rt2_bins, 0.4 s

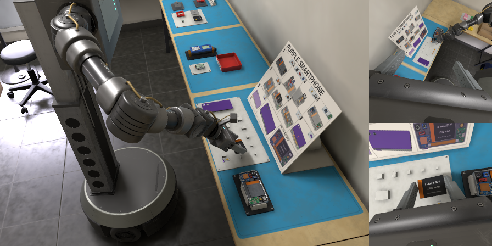R 577 -347 63, 65 19 -73, 28 -96 0, 60. L 395 69 603, 38 -65 -66, -89 -46 -6, 110. Base. Camera 459 -1164 958, -6 72 -69, 100 1 -7

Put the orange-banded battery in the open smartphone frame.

0 144 54 130 128 128 117 120 128 128 128 128 128 128 0 128 128 128
